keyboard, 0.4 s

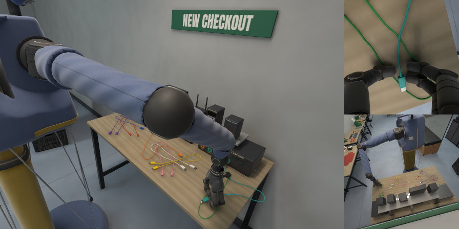R 245 782 632, 0 100 0, 27 0 -96, 20, tips 0 -23 158, 15 20 160, -15 19 159. Base. Camera 787, 3 45 89, 100 -6 0

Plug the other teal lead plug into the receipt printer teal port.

> a2 f3 q7 x3 thumb 0 -2 3 index 0 3 2 middle 0 3 3
